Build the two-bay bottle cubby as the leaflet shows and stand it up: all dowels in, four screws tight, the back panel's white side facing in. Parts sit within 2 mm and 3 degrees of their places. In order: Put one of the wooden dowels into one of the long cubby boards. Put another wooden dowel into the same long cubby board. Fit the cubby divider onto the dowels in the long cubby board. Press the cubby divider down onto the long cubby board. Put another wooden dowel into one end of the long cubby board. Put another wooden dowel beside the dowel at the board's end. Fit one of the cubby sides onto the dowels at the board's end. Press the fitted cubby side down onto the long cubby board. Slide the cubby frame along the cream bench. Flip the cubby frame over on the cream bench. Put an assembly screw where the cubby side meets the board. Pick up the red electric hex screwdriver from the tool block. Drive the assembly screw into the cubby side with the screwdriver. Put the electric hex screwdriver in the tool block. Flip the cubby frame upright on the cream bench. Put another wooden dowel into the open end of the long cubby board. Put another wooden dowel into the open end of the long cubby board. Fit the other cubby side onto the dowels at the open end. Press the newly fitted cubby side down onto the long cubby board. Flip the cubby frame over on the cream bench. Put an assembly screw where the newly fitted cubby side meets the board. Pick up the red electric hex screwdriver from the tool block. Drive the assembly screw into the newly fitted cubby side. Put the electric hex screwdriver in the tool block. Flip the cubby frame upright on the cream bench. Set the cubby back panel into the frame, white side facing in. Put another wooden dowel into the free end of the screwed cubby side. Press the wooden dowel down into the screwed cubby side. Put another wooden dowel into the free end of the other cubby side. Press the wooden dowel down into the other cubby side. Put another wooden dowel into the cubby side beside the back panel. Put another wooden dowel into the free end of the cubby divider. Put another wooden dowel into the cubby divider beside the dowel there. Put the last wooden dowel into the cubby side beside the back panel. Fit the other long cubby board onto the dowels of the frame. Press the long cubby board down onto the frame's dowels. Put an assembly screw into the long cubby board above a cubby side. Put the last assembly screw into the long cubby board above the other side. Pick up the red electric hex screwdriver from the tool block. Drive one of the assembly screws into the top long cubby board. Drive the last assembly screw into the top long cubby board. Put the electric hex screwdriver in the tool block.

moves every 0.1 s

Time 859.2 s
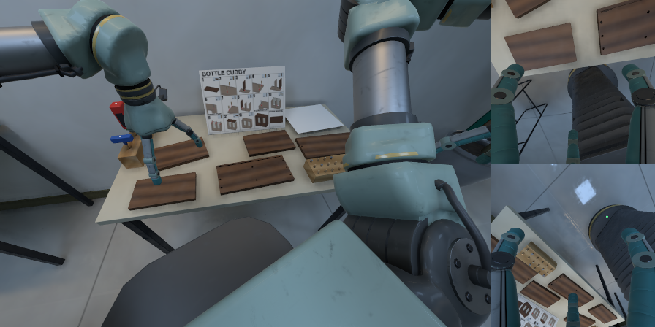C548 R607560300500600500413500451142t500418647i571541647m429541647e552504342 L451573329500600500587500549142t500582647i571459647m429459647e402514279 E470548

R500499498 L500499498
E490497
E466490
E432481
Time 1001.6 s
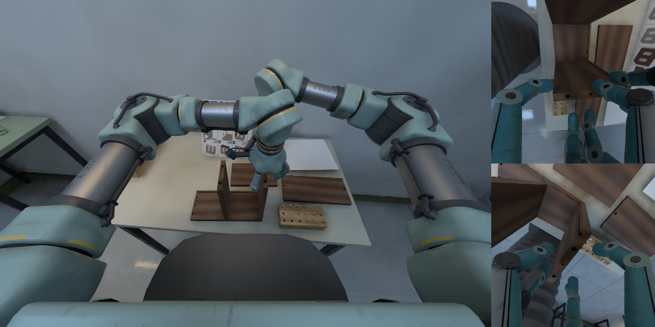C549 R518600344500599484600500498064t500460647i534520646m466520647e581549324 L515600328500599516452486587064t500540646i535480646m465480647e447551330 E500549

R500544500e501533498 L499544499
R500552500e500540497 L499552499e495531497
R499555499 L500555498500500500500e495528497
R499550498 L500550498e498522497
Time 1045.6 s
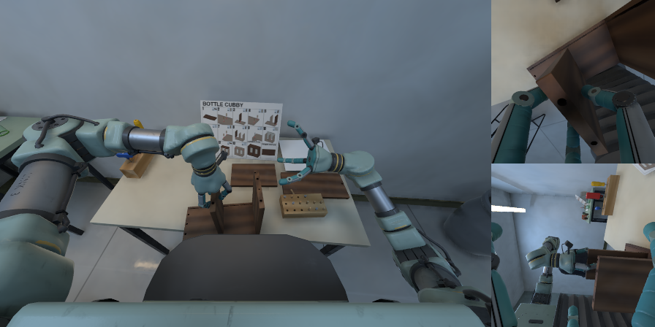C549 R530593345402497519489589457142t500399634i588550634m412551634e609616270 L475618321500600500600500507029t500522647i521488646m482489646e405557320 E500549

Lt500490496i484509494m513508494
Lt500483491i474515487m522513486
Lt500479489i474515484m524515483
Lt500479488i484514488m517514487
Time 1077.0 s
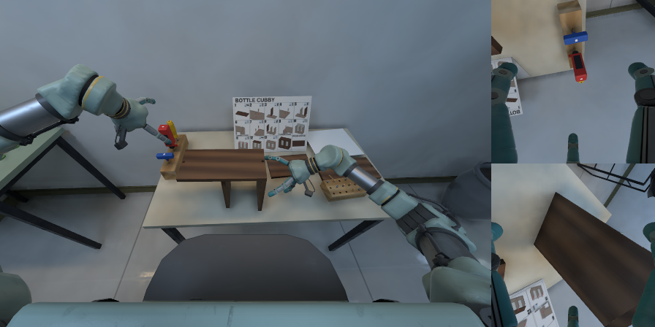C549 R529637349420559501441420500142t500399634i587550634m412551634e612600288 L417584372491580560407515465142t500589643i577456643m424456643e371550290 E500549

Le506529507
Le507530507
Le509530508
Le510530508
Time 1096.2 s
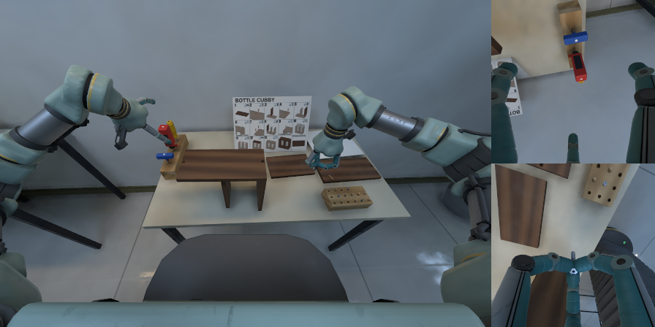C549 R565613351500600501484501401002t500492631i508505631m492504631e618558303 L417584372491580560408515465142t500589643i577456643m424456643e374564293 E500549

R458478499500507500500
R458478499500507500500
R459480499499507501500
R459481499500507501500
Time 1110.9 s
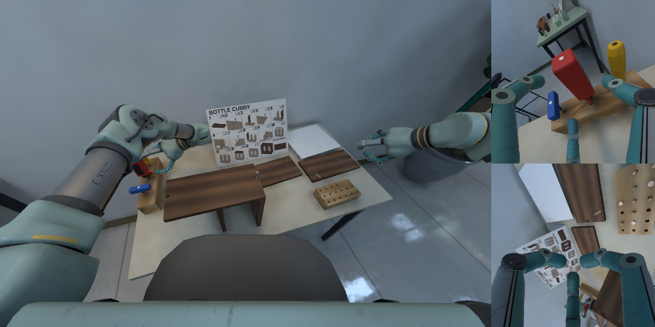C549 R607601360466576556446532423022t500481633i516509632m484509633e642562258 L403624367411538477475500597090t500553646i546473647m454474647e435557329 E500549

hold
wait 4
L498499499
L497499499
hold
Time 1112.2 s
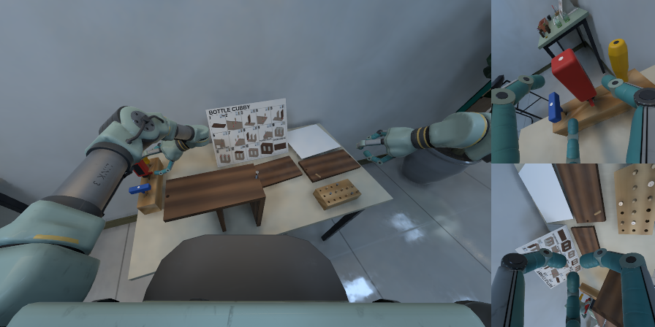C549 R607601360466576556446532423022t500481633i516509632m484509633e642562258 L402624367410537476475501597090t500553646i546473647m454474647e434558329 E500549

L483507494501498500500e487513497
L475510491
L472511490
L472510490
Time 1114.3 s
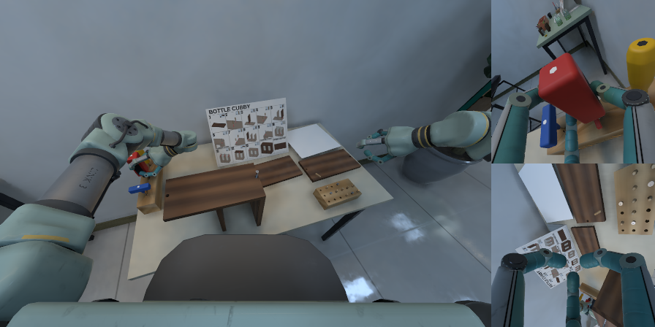C549 R607600360466576556446532423022t500481633i516509632m484509633e642562258 L390629363411537475473500596040t500535647i517483644m482484643e424561327 E500549

Lt500457477i464527468m535525473
Lt500456476i473528475m523526480
Lt500458478i477530477m511527487
Lt500457477i479530477m509527488
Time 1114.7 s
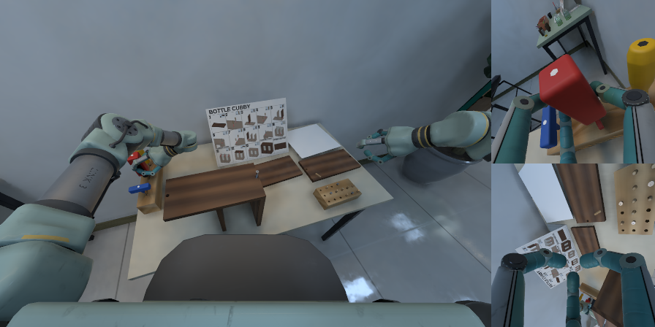C549 R607600360466576556446532423022t500481633i516509632m484509633e642562258 L390629363411537475473501596032t500535646i511483642m496484639e424561327 E500549

Li479531477m508528488
hold
Li480531477m506529489
hold
L499494499t500457476i481532477m504530489
L499485499i482532478m502530490
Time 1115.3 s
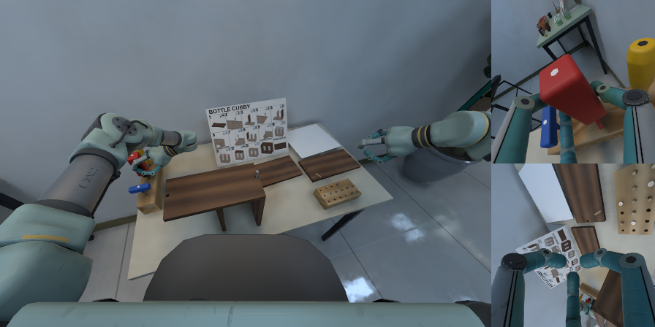C549 R607600360466576556446532423022t500481633i516509632m484509633e642562258 L390628363411538475473501596032t500535647i510484642m496484639e424560327 E500549

L499473499
L499461499i484533478m501531490
L500455499m499531491
L499454499t500456475i485534478m498532491
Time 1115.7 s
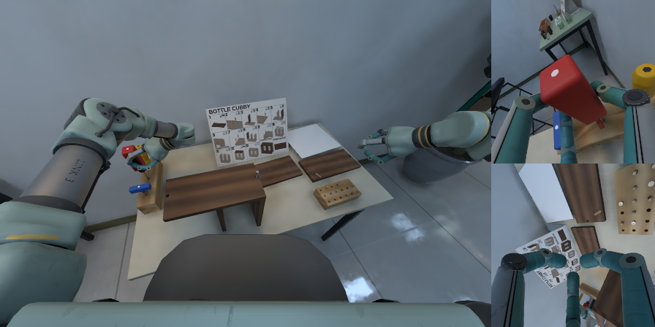C549 R607600360466576556446532423022t500481633i516509632m484509633e642562258 L391618363411538475474501596031t500536646i510484643m495485639e422552327 E500549

L499456499
L499462499
L499471498m498531492
L499482498
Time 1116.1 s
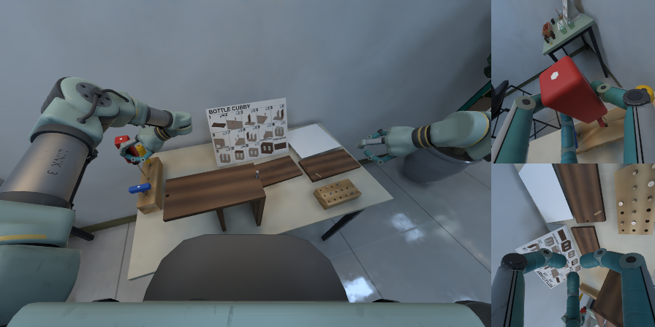C549 R607600360466576556446532423022t500481633i516509632m484509633e642562258 L390607363411538475474501596031t500536646i509484642m494485640e421541326 E500549

hold
hold
hold
hold
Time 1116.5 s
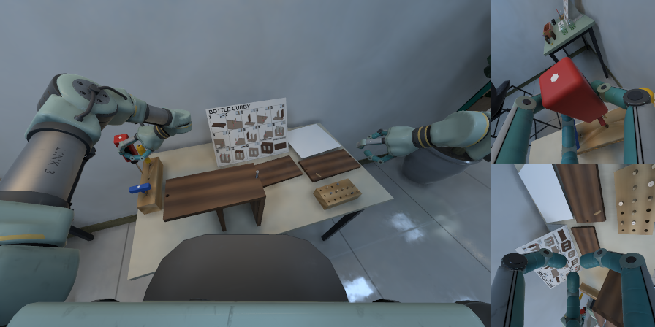C549 R607600360466576556446532423022t500481633i516509632m484509633e642562258 L390606363411537475473501596031t500537647i509485642m493486641e421540326 E500549

Lt501455474i487533479 B497502503
B487505513
B472510527
B458515540
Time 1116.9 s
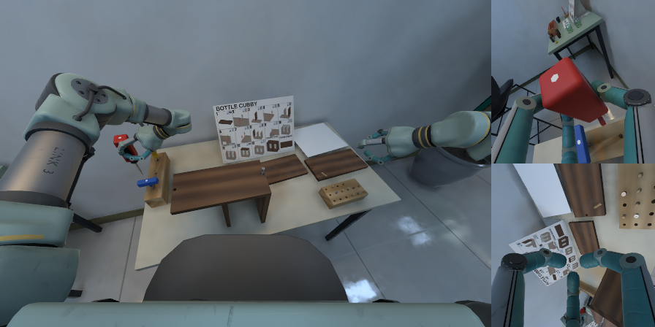C550 R606602358465576555446532422022t500481633i516509632m484509633e642561254 L390606361411537475473501596031t500537646i509485642m493486641e421539326 E500549

B448519548
B444520552
B445519551
B451517546
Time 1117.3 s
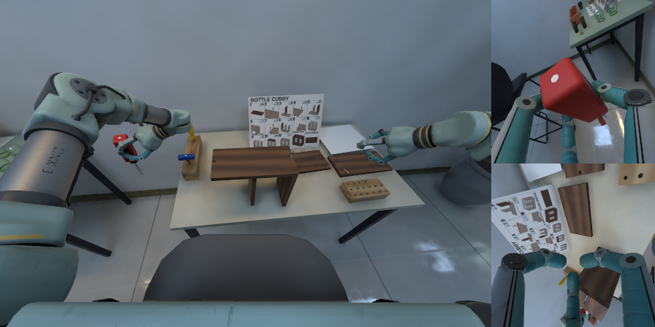C549 R607599360466576556446533423022t500481633i516509632m484509633e646561259 L391606363411538475473500596031t500537646i509485642m493486641e425539331 E500549

B462513536
B476509523
hold
hold
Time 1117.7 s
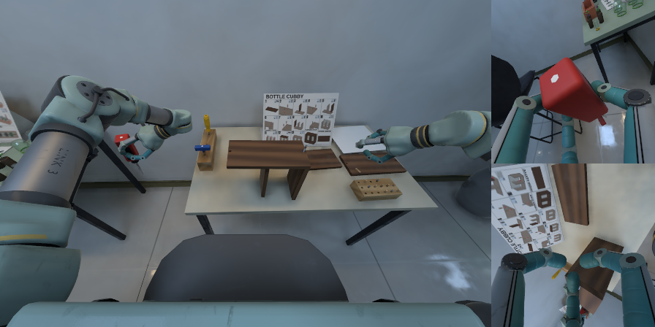C549 R607600361466576556446533423022t500481633i516509632m484509633e643563261 L391606364411538475473501596031t500537646i509485642m493486641e422541328 E500549

hold
hold
hold
hold
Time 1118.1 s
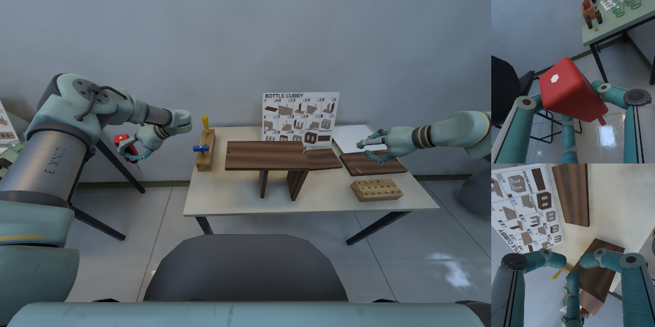C549 R607600360466576556446532423022t500481633i516509632m484509633e642562257 L390606363411537475473501596031t500537646i509485642m493486641e421540325 E500549

Li487533480
hold
hold
hold
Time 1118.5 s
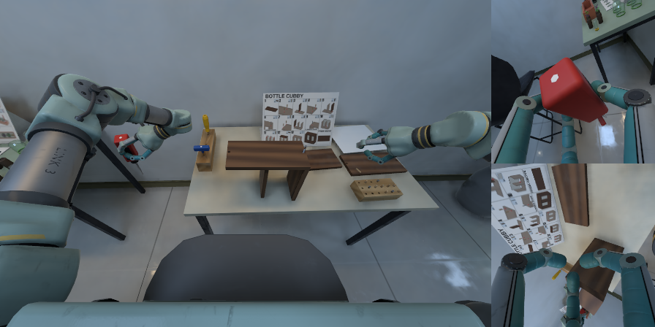C549 R607601360466576556446532423022t500481633i516509632m484509633e642562258 L390606363411537475473501596031t500537646i509485642m493486641e421540326 E500549

hold
hold
hold
R500485494t500498500i501501500m498501500 L501484499500501499500
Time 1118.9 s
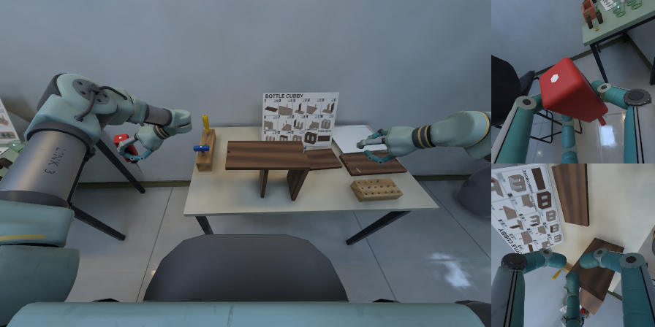C549 R607600360466576556446532423022t500481633i517509632m484510633e642562258 L390606363411537475473501596031t500537646i509485642m493486641e421540326 E500549

R502471490t500490500i509505500m491505500 L503471501499502498500
R503456485500500501500t500485503i515509505m485508505 L506458503498504497500
R503449482499500502500t500486505i513508505 L508455504497506496500
R498449481499500503500 L512455506496508495500e503469494
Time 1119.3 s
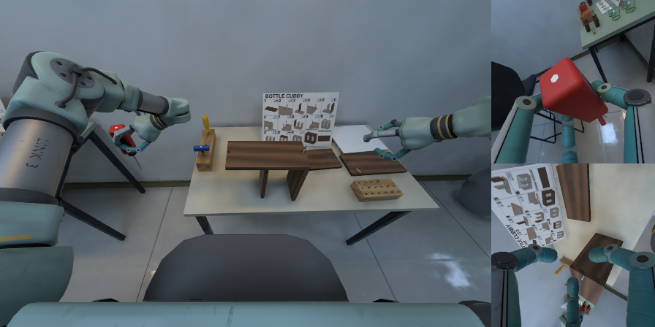C549 R608588356465576555445531423052t500466636i530517637m470517637e643558255 L392594364411540478478504597031t500537646i509485642m493486641e421531324 E500549

R494451481498501504500m497502501 L516457508494510494500
R486458483498501505500t500499500 L521461511493512492500
R480464484497501507500 L524464513492515491500
R473473485497501508500 L528467514492517490500
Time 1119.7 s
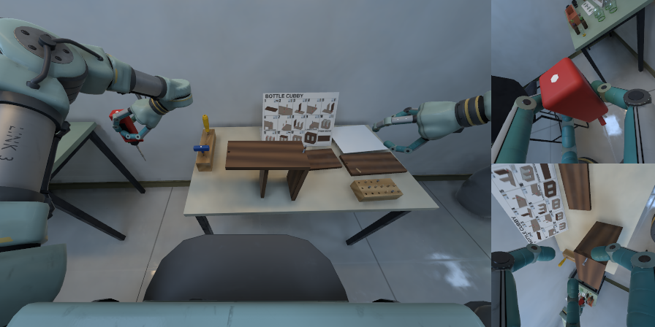C549 R604575351462575554443526423056t500464637i531518637m469518637e644554254 L399583368412546487492513599031t500537646i509485642m493486641e422521322 E500549

R467481485496502510500 L531470515492518490500
R462490486496502511500 L534473515492519489500
R459496487496503511500 L536476515491520489500
R456503487496503512500 L539477515491521488500
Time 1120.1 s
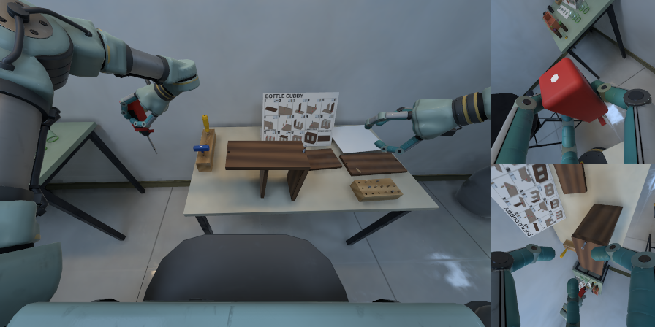C549 R592572347455572552438517423056t500464637i531518637m469518637e644554255 L410575374417555500514522596031t500537646i509485642m493486641e424514319 E500549

R454506488496503512500 L542479515491522488500
R453510488495503513500 L544480515492523489500
R452512488495503514500 L545482514493524489500
R453514487495503514500 L545483513494523490500
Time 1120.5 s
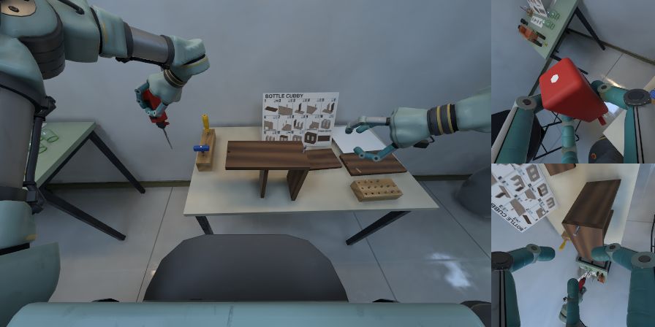C549 R577576344447568550434504425056t500464637i531518637m469518637e643557256 L425570379426565514540527587031t500537646i509485642m493486641e427509318 E500549

R454514487495504514500 L543484511494522490500
R455514487495504513500 L544485510495522490500e506497500
R456515487494504513500 L546484509495522490500e506499501
R455515487494504514500 L549484509495523490500e507499501
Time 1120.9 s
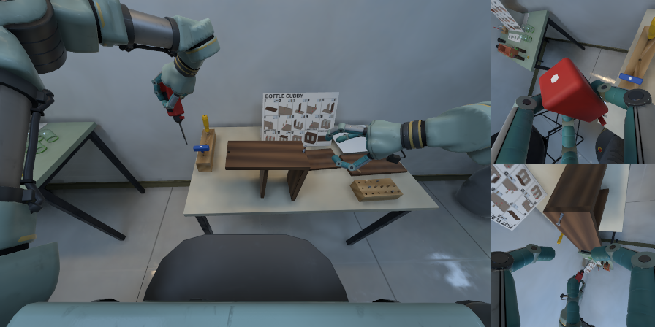C549 R563581340440563549431490428056t500464637i531518637m469518637e642561258 L439566383438574526563527573031t500537646i509485642m493486641e429506317 E500549

R454516486494504515500 L550484508496524491500
R452517486493505516500 L549484507497523491500
R452517485493506517500 L547485505498522492500
R452517485493506517500 L548484504498522491500
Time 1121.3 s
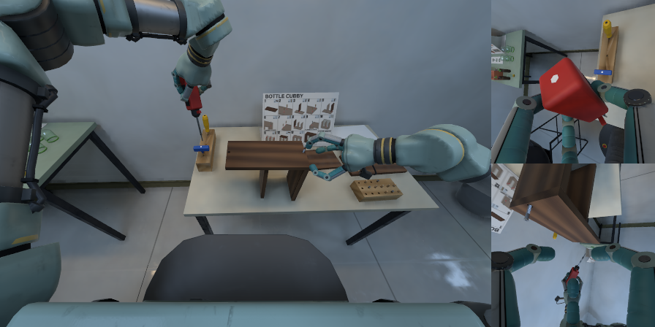C549 R549586337432555549430473434056t500464637i531518637m469518637e640568262 L455562386453580537581523554031t500537646i509485642m493486641e431505317 E500549

R454515486493506517500e487532515 L550483503498523491500
R456515486492506517500 L551482502499523491500
R457514487492506517500 L550482501500523492500
R457515486491507518500 L548482500501522492500
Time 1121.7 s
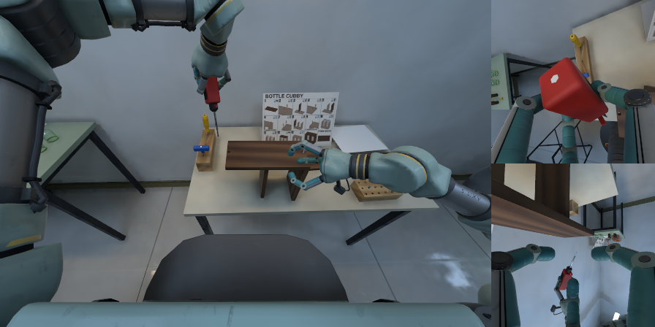C549 R535591333426546549433455441056t500464637i531518637m469518637e636578266 L472557387470584545593516532031t500537646i509485642m493486641e434504317 E500549

R456514487490507519500 L547482499501522492500
R455515487489508521500 L549481498502522492500
R456514488489509521500e463562501 L551480497502523492500
R457514488489509522500e457566493 L549479495503522492500
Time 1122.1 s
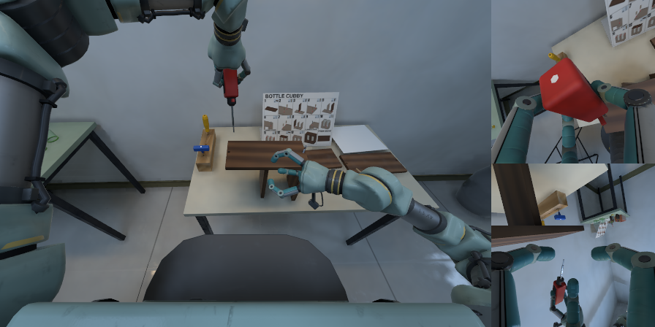C549 R521596330421534551441434453056t500464637i531518637m469518637e627596268 L489552387489585551599508509031t500537646i509485642m493486641e436504317 E500549

R460513490489509522500e449571484 L547480494504521492500
R463513492488509522500e439576474 L546479493505521492500
R466513494488510522500e431575466 L547479492505522492500
R469513496488510522500e428566461 L547477491506522492500
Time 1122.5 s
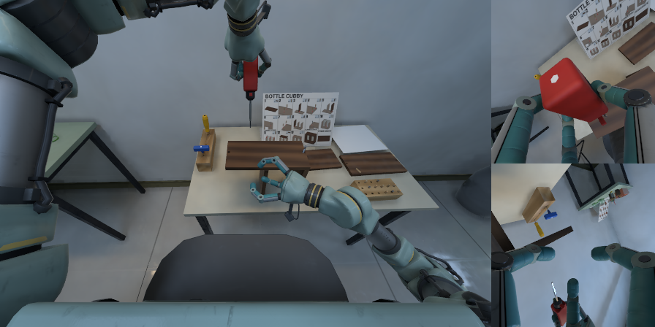C549 R510600328420521555455417467056t500464637i531518637m469518637e610618262 L504546386508583555599500485031t500537646i509485642m493486641e438505317 E500549

R472513498488510521500e428556459 L547477490506522492500
R475512501488510521500e429546459 L544477489507521492500
R477512503488509520500e432536461 L542479488507520492500
R479513506488509520500e433529463 L541479487508520492500
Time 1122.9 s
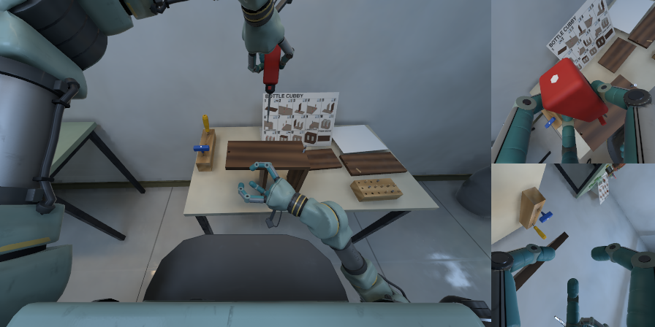C549 R502604329422511561474405483056t500464637i531518637m469518637e588635249 L519539383528577557593494463031t500537646i509485642m493486641e440506318 E500549

R480513509489509519500e434522466 L542479486509521492500
R480513515489509519500 L542479485511521491500
R481512519490509518500 L542479483512521491500
R482510524492507515500 L540482481512521490500
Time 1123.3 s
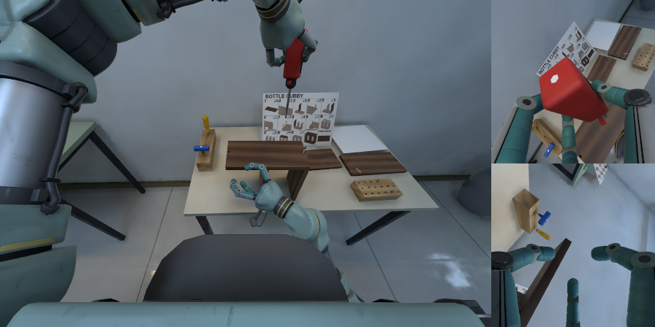C549 R497608334427502568493400496056t500464637i531518637m469518637e568641240 L534533379547567557581491443031t500537646i509485642m493486641e442509320 E500549

R484507525494505510500 L539485480513520490500
R489504519496503506500 L536491479513520490500
L534497479514519491500
L530506479514517491500
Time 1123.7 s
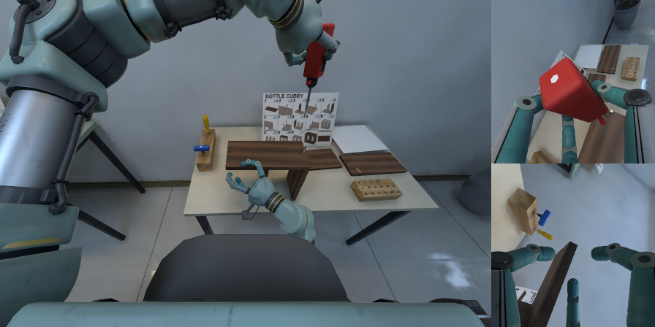C549 R493609340429500570500400500056t500464637i531518637m469518637e559642241 L546531372565554553566493426031t500537646i509485642m493486641e442514322 E500549

R499499500 L526515479513515491500
L520526482511513492500
L515535485509511493500
L510545488507508495500i488533481m501530490
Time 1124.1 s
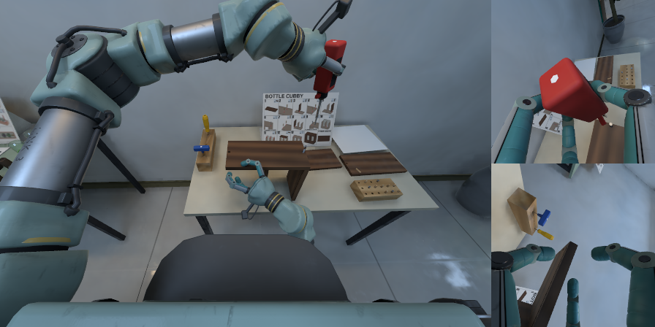C549 R493609341429500570500400500056t500464637i531518637m469518637e559642241 L553539368576542549555498417031t500537646i508485642m493486641e440525326 E500549

L507551490506505496500
L505550492504504498500
L503544494
L501530496501502499500
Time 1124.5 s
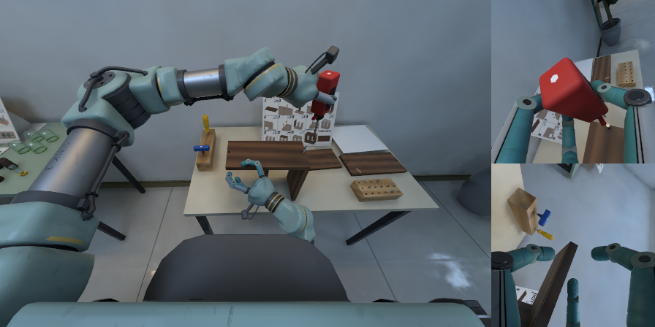C549 R493609341429500570500400500056t500464637i531518637m469518637e559642241 L554554365579537548552500414031t500537646i508485642m493486641e439539329 E500549

hold
hold
hold
hold
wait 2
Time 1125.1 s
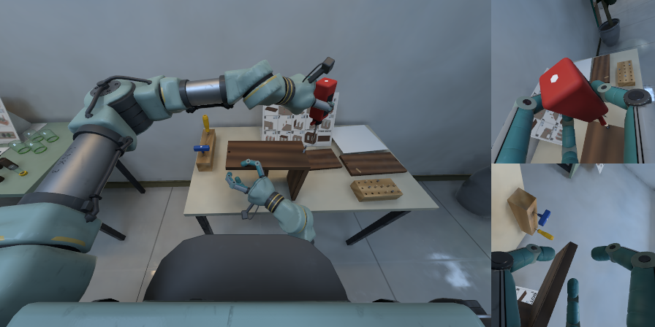C549 R493610341429500570500400500056t500464637i531518637m469518637e559642241 L554557365580537547551500414031t500537646i508485642m493486641e438543329 E500549

R499498499 L500498499
hold
R498498499
L500497498
hold
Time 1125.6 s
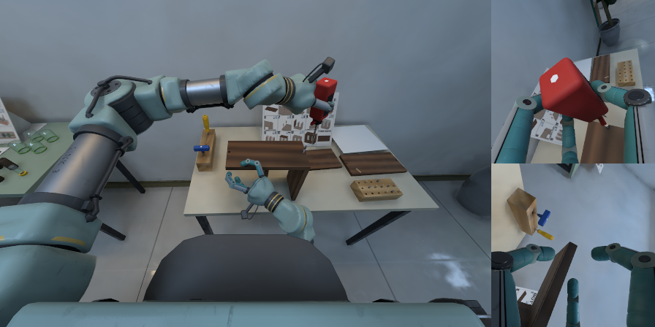C549 R493609341429500570500400500056t500464637i531518637m469518637e558642241 L555557365580537547551500414031t500537646i508485642m493486641e438543329 E500549

hold
hold
R500499507 L500499499500500502500
R501498515e503499518 L501501499500500505500
R502498523501501500500e504498526 L502502499500500507500
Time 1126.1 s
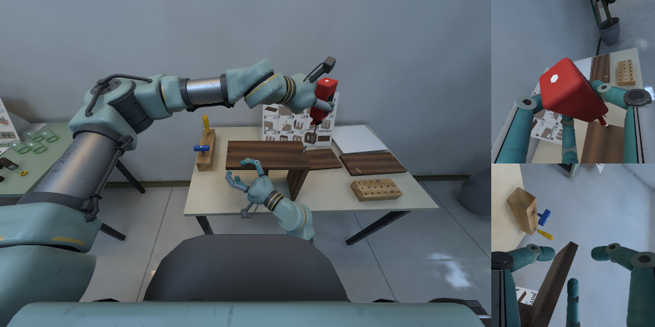C549 R493609342429500570500400500056t500464637i531518637m469518637e558642243 L555557366579538547551501414031t500537646i508485642m493486641e439542329 E500549

R502498527e504497529 L502502500500500508500
R502499527 L503502500500500508500
R502498524 L502501499501500508500
R501498515 L501500498
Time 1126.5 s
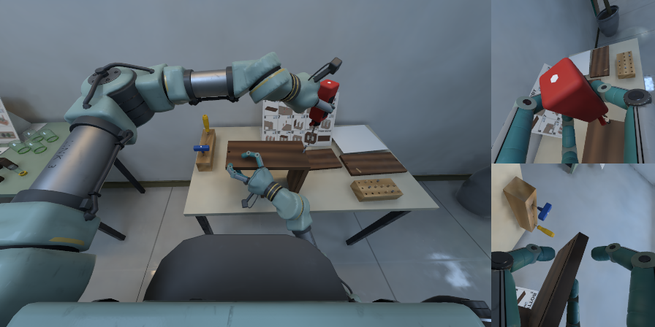C549 R494609351429500571500400500056t500464637i531518637m469518637e559641251 L556559366576545547551506414031t500537646i508485642m493486641e442537329 E500549

R500498507
hold
Rt500502498i496498495m504498495
Rt500506495i496497495
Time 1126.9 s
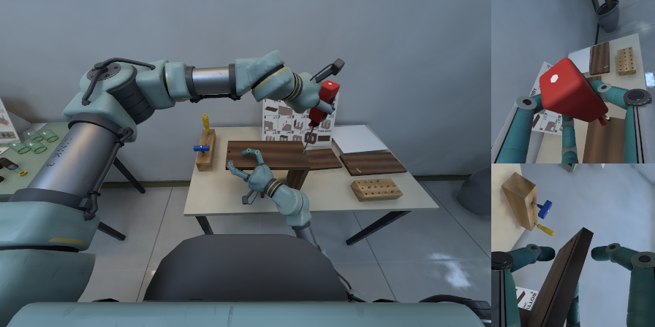C549 R494609353429500571500400500054t500465637i530518636m470517636e559640253 L556559366574547548551507414031t500537646i508485642m493486641e442535329 E500549

Rt500505496i496497496m504498496
Ri496498499m504498499
Ri496498500m505497500
Rt500501500i496498500
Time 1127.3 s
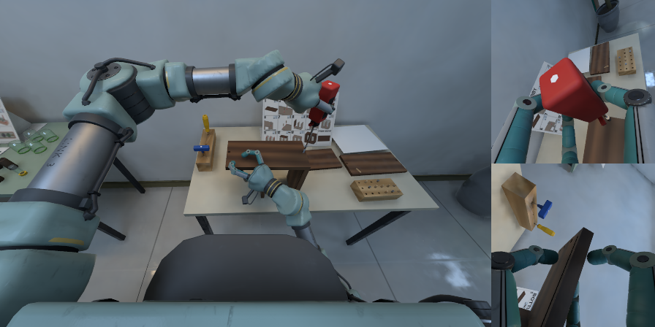C549 R494609353429500571500400500043t500469633i525514633m475515633e559640253 L556559366574547548551507414031t500537646i508485642m493486641e442535329 E500549

Rt500502500i496497500m504497500
Rt500503500i496497500m504497500
Rt500504500i496498500m505497500
Rt500506500i496498500m505498500
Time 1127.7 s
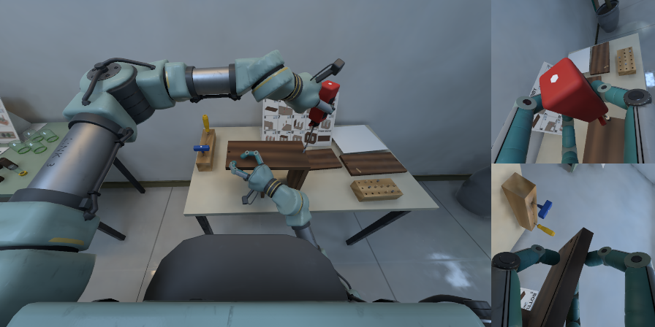C549 R494609353429500571500400500033t500472633i520511633m480511633e559640253 L556559366574547548551507414031t500537646i508485642m493486641e442535329 E500549

Ri496498500m505498500
Rt500504500i496498500m505497500
Rt500504500i496498500m504497500
Rt500504500i496498500m505497500
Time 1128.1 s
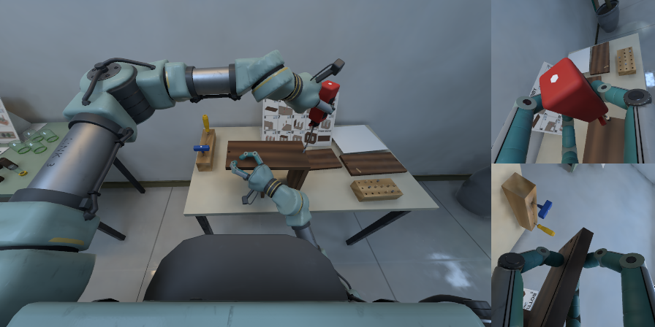C549 R494609353429500571500400500022t500478633i516509633m485509633e559640253 L556559366574547548551507414031t500537646i508485642m493486641e442535329 E500549

Rt500505500i496497500m500500499
Rt500499499i496497500m499500499
Ri495497499
Ri495496499
Ri495496499
Ri495496499
Ri495496499
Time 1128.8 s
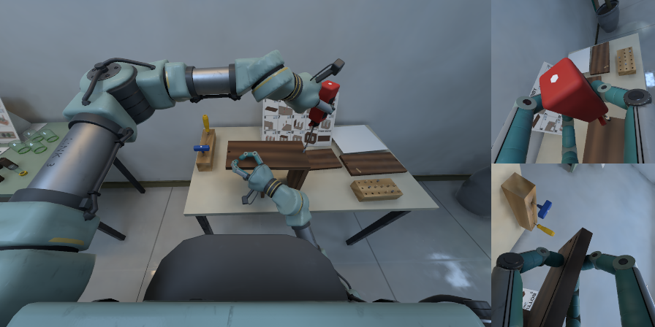C549 R494609353429500571500400500018t500477633i509507634m485509632e559640253 L556559366574547548551507414031t500537646i508485642m493486641e442535329 E500549

Ri495495499
Ri495495498
Rt500511495i488491489m511494492
Rt500519489i479485476m521488482
Rt500524483i474482465m526485473
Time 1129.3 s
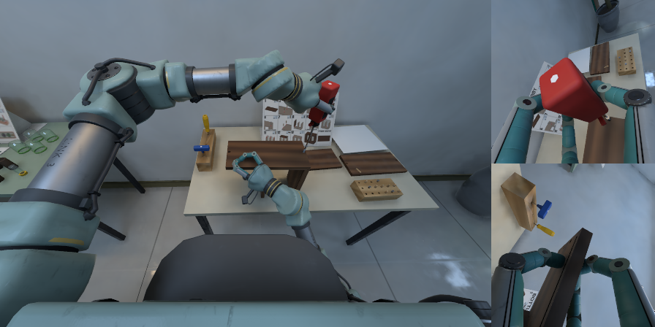C549 R494609353429500571500400500011t500480632i503507632m491508630e559640253 L556559366574547548551507414031t500537646i508485642m493486641e443535329 E500549

Ri478481469m522485476
Rt500524483i477480469m523484476
Rm523484475
Rt500524482
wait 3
L500500499
L500501499
